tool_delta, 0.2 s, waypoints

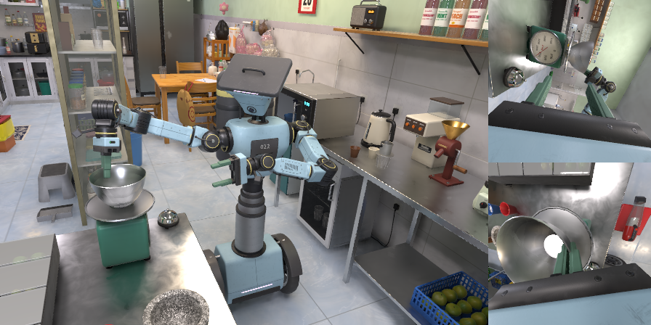R -431 506 999, 2 94 -33, -65 26 71, 3. L -83 553 1114, -88 8 -46, -7 -100 -4, 66. Camera 780, 2 41 91, 100 -4 0

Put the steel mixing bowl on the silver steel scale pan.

R502501502498501500522 L500500501
